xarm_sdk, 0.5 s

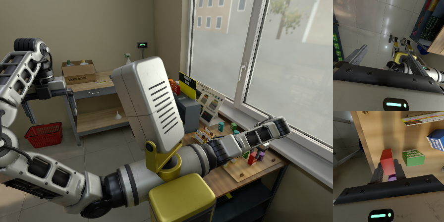R 193 -692 90, 0 0 -100, 100 10 0, 29. L 272 298 584, 0 0 -100, 0 -100 0, 110. Base. Camera -346 176 874, 80 -37 -48, -42 -91 0
right.set_servo_cartesian([193.0, -692.2, 90.0, -179.9, 0.2, 95.7])
right.set_gripper_position(226)
left.set_servo_cartesian([271.7, 297.8, 584.1, -180.0, 0.0, 0.0])
left.set_gripper_position(850)
base.move(0.0, 0.0, 0.0)

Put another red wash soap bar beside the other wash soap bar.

right.set_servo_cartesian([216.1, -666.7, 207.3, -179.8, -0.1, 74.0])
right.set_gripper_position(143)
left.set_servo_cartesian([271.5, 298.4, 584.0, -180.0, 0.0, 0.0])
base.move(0.2, 0.0, 0.0)
